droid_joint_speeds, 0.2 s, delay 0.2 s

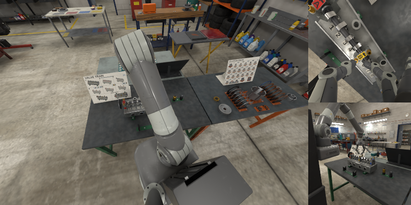R joints -14 34 -25 112 10 45 20, 561 -60 230, 0 -1 -100, 57 -82 1, 20, tips 0 -22 175, 30 125 156, 0 21 178, -30 125 156. Torso joints 901. Base. Head -26 55. Camera 5 125 959, 52 -25 -82, -44 -90 0

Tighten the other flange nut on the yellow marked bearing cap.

[0.41, -0.03, 0.47, -0.12, -0.43, 0.09, -1.78, 0.87, 0.000, 0.000, 0.000, 0.000, 0.000, 0.000, 0.000, 0.000, 0.000, 0.000, 0.000, 0.000, 0.000, 0.000, 0.000, 0.00, 0.00, 0.00]
